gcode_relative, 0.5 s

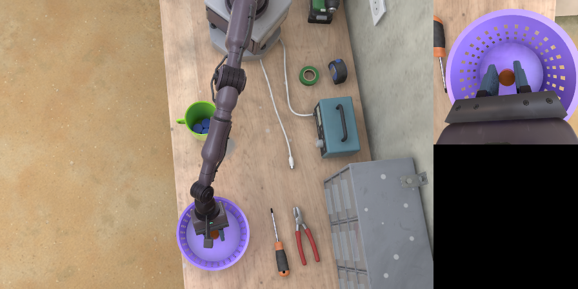R 588 352 69, 36 51 -78, 81 -58 0, 30. Camera 603 386 1447, -16 -14 -98, -63 78 -1

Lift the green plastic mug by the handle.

G91 G1 X0.0 Y-1.1 Z-1.0 A0.0 B0.0 C0.0 S47.9
